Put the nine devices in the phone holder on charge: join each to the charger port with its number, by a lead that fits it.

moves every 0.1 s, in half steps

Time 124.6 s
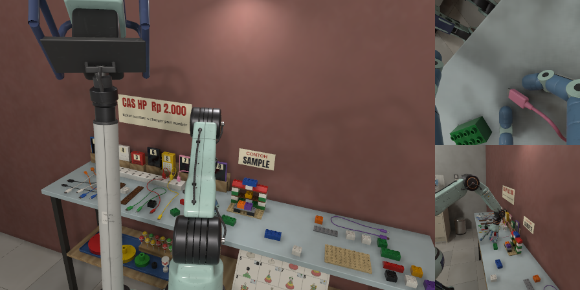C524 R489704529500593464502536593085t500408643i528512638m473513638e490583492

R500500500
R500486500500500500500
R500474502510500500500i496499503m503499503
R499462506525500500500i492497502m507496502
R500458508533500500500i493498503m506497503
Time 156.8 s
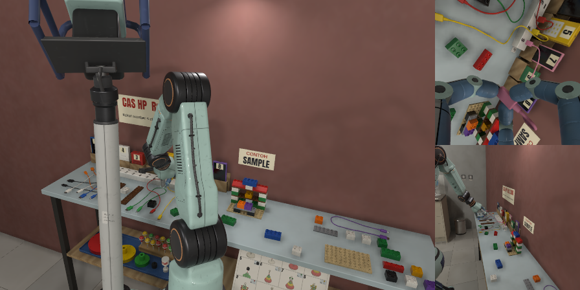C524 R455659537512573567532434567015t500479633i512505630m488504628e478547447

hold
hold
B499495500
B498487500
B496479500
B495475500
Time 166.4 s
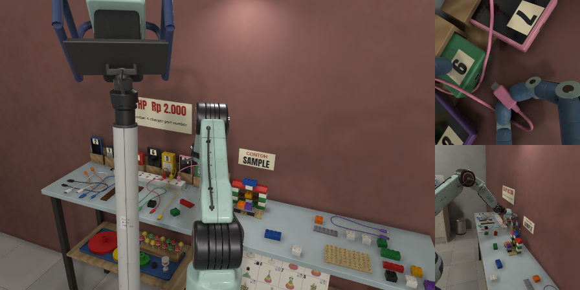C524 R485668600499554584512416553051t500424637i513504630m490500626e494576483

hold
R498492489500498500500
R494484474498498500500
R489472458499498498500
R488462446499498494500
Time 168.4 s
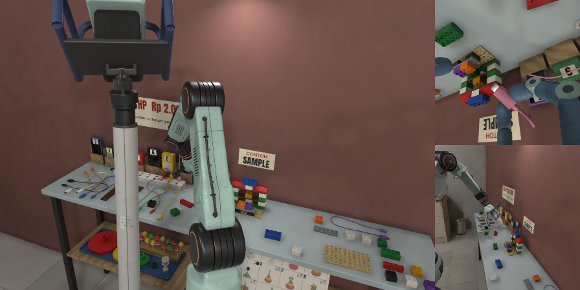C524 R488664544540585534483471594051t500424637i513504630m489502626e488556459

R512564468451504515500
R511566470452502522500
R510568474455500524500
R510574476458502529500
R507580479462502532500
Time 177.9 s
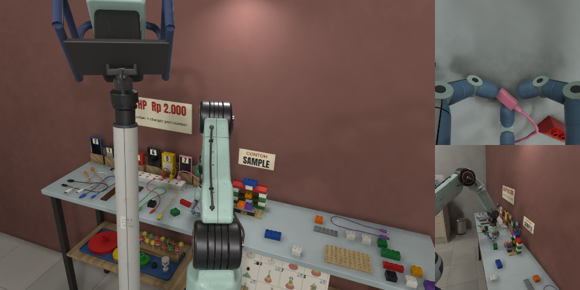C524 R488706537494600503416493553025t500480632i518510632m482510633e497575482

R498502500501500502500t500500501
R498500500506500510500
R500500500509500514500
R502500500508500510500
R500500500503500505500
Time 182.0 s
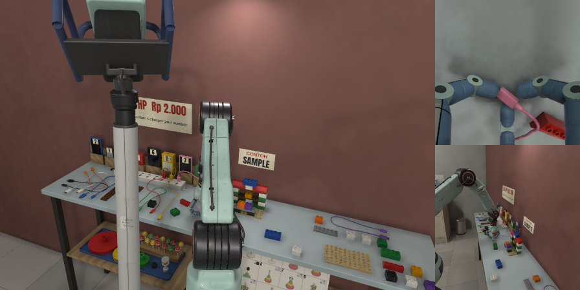C524 R486706538490599505415489551025t500480633i518510632m482510633e497575482

hold
hold
hold
Ri495497501m505497501
Rm506497500
Ri491495494m509495494
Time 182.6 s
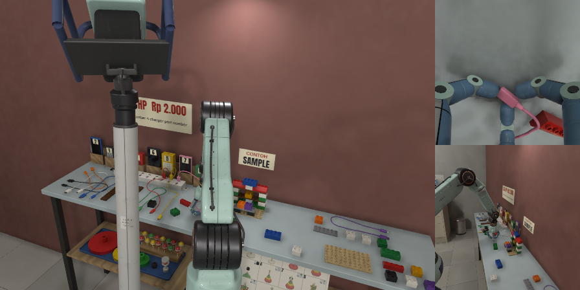C524 R487706538489599506415488551020t500480633i515509633m485508634e498575482

Ri491495493m509495493
Ri491495493m509495493
Ri491496493m509497493
Rm510498493
Rt500500501
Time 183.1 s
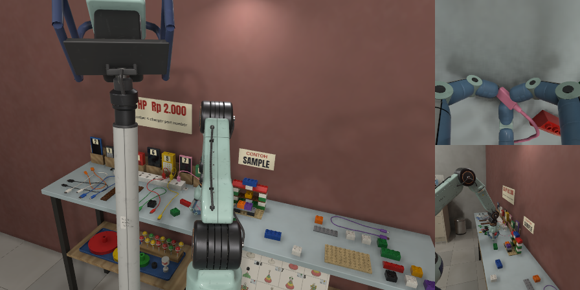C524 R487706538489599506415488551015t500479633i512505629m488505630e498575482

hold
hold
R498502500i495499498m505499498
R498498500t500500501i499500500m501500500
R500496500t500499500i501501500m499501500
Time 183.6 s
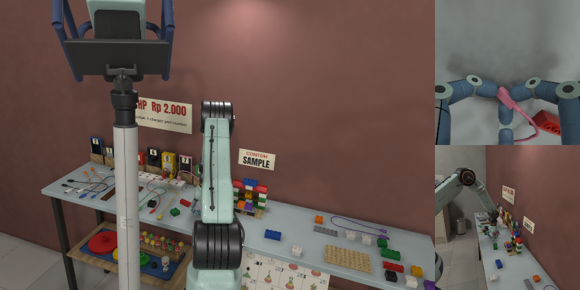C524 R486706538489599506415488551016t500479634i512505630m487505630e498574481

R500494500
R500492500
R500492500t500501499
Rt500501500
R500498500
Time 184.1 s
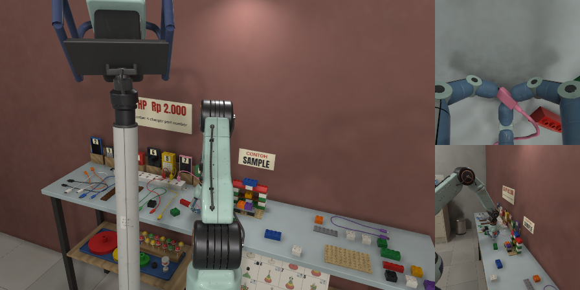C524 R486704538489599506415487551018t500479633i513506629m486506630e498573480

Ri499499499m501500499
hold
Ri498499499m502500499
hold
Rt500498500i500501500m500501500
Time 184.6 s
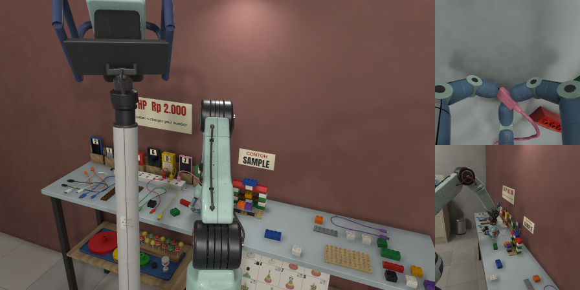C524 R486704538489599506415487551017t500479633i513505629m487506629e498573480

R500506500
R500510500m499501500
hold
R500500500
R500494500
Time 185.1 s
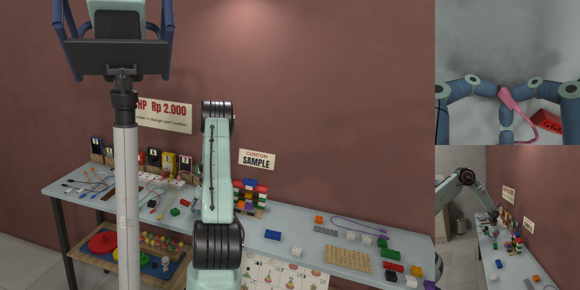C524 R486705538489599506415487551020t500477633i514506629m485507630e498574481

R500490500i501500500
R500492500
hold
hold
hold
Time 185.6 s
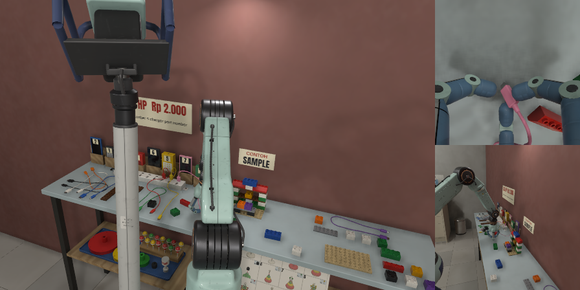C524 R486704538489599506415487551020t500477633i515506629m485507630e498573480

R495502503
R490506506
R488508507
R490508506
R493504503
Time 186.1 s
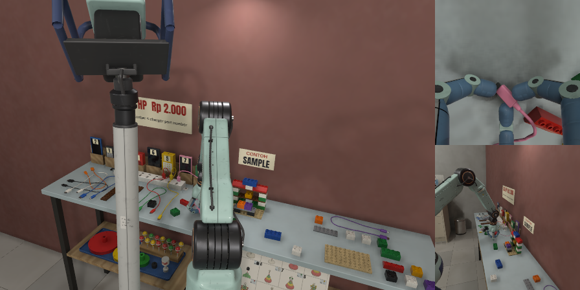C524 R484705540489599506415488551020t500477633i515506629m485507630e497575482

hold
hold
hold
Ri495500502m503500502
Ri502503504m498503504
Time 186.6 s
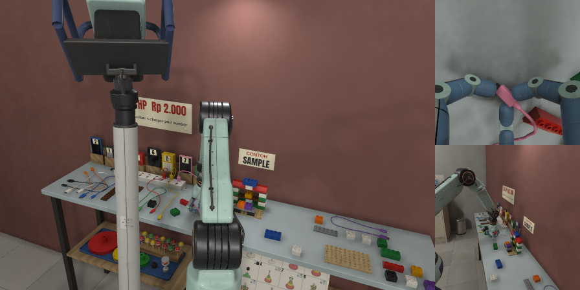C524 R484705540489599506415487551020t500477633i513506631m486507631e496575482

Ri502504504
Ri506506505m495505504
Ri505504504m496503504
Ri504502504
Ri502501503m498501503
Ri502500503m498501503
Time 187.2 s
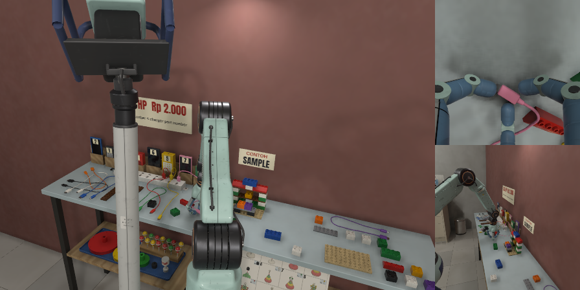C524 R484705540489599506415487551030t500477633i520512638m480512637e496575482

Ri502501503m498501503
Ri503501503m498501503
Ri503501503m497501503
Ri503501503m497501503
Rt500504499i508504495m492504495
R500496500i502502491m498501491
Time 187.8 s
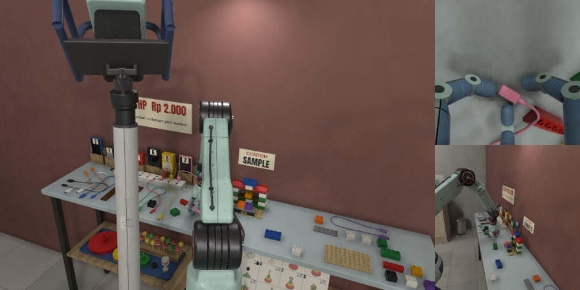C524 R484705540489599506415487551037t500479633i525514639m474515639e497575482

R500494500i501501491
R498492501499502498500i495498495m505497495
R494496501497504495500i494496499m506497499
R496498501i496497500m505497500
Ri496497500m504498500
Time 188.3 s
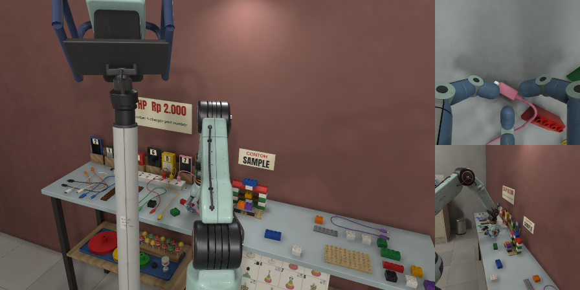C524 R483704540491599505416490553028t500481632i520512633m480512633e496574481

Rt500498501i498499500
R500500500t500501499i495498498m504498498
Rt500498500i499500500m501499500
Rt500504497i494496496m506496496
R500502500500498500500t500501500i499499500m501499500
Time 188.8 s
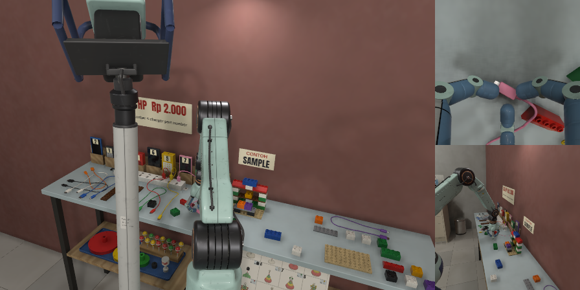C524 R483704540491599505416490553021t500481631i516509631m484509631e496574481

R500504500500494500500t500505498i493496496m506496496
R500506500500494500500t500499501i500500501m500500501
R500508500t500499502i502501502m499501502
R500510500m497502503
R500510500
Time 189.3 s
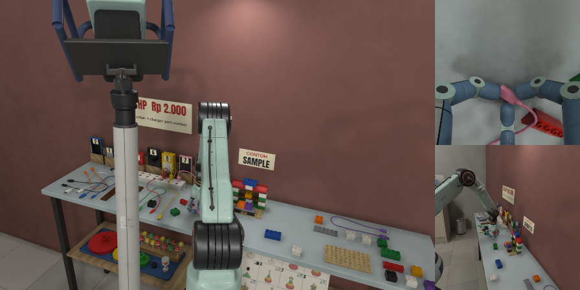C524 R483705540491599505414490550020t500483631i516509632m484509632e495575482

R500508500t500498501
hold
Rt500497503
Rt500496503
Rt500496504
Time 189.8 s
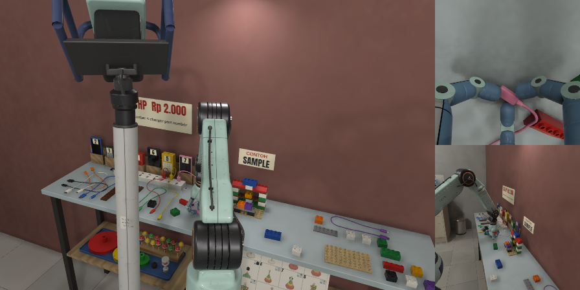C524 R483706540491599505414490550021t500483630i516509632m484509632e495576482

R498506500
R498508500497500495500t500496505
R498508501494500490500t500496505
R498508501t500496505
Rt500496505
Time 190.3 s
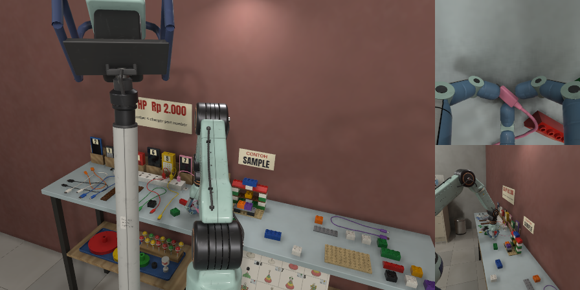C524 R483706540496600503414495550021t500481632i516509632m484509632e494576483

Rt500496505
hold
Ri495497501m505497501
Ri492496496m508496496
Ri491495494m509495494
Ri491495493m509495493
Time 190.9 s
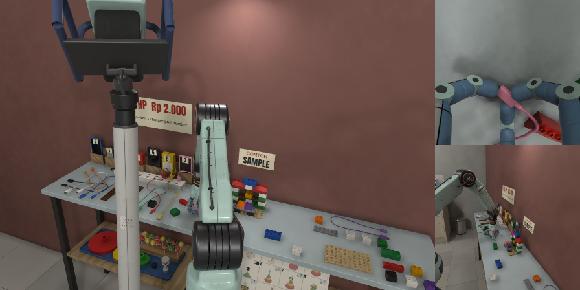C524 R483706540496600503414495550016t500479634i512506630m487507631e494577483

Ri491496493m509496493
Ri491497493m509497493
hold
Rm509498494
hold
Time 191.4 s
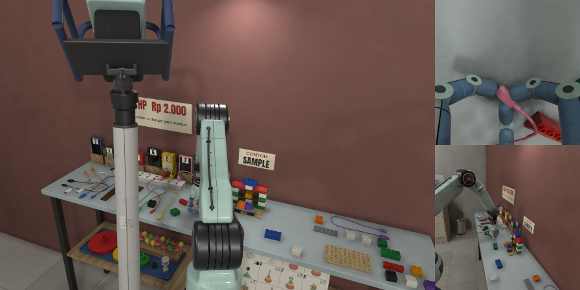C524 R483706540496600503414495550016t500478634i512505629m488505629e494577483

hold
R499492496501498502500
R496474491504500501500
R494454490506504499500t500501500
R492438490509512498500
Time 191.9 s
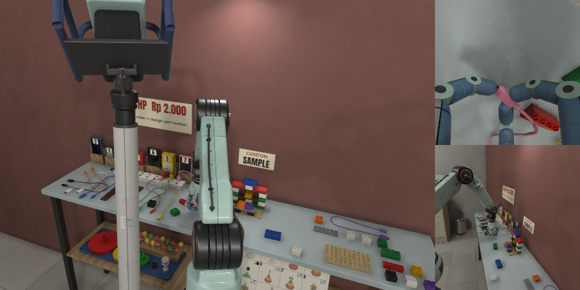C524 R482699538496600506415493552016t500477636i512504629m488505629e494572479

R493424496515526495500
R493418504520540494500
R493426511521546497500
R496436518522546501500
R498446524524544504500
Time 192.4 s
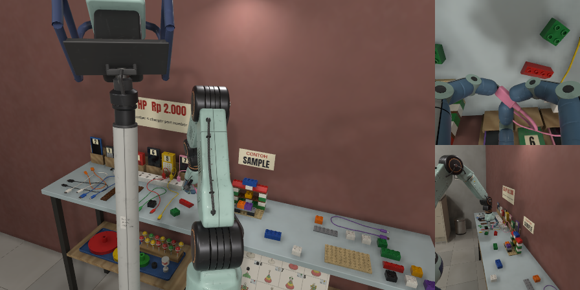C524 R481680542504597525439482577016t500477636i512504629m488505629e493560465

R499450529525544506500
R499454533524544510500
R498458534524544512500
R502460537523544514500
R503464542525544518500
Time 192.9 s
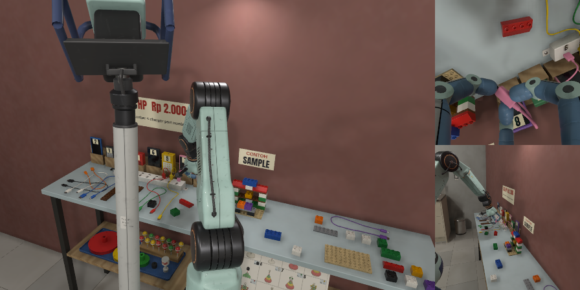C524 R481668552508590543477459588016t500477636i512504629m488505629e492556460

R504466546524542520500
R505468548524540520500
R506470555524538522500
R508472561525538524500
R513476575523534524500
